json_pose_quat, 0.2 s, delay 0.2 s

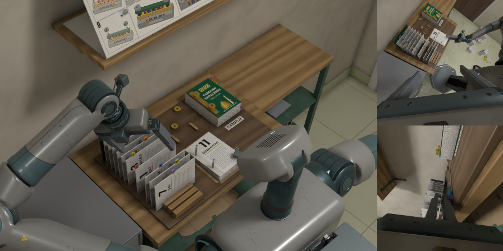R 438 -315 45, 84 55 0, 0 1 -100, 14. L 416 85 418, -4 -45 -89, -74 -59 33, 128. Base. Camera -319 632 1512, 49 -46 -74, -65 -76 5
{"right": {"position": [0.438, -0.315, 0.045], "rotation": [0.625, -0.620, 0.337, -0.334], "gripper": 0.014}, "left": {"position": [0.416, 0.085, 0.418], "rotation": [0.218, 0.888, -0.397, 0.076], "gripper": 0.128}, "base": [0.000, 0.000, 0.000]}

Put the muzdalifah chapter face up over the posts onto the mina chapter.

{"right": {"position": [0.405, -0.336, 0.049], "rotation": [0.625, -0.622, 0.333, -0.334], "gripper": 0.013}, "left": {"position": [0.416, 0.085, 0.419]}}
